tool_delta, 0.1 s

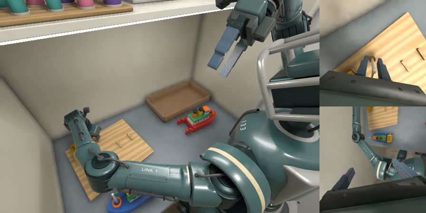R 140 167 311, -42 84 -34, 53 54 66, 110. L -326 657 475, 3 96 29, 99 1 -14, 26. Base. Camera 710, 1 68 73, 100 -2 0

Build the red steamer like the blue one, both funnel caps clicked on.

R500500500 L500500500500500500493
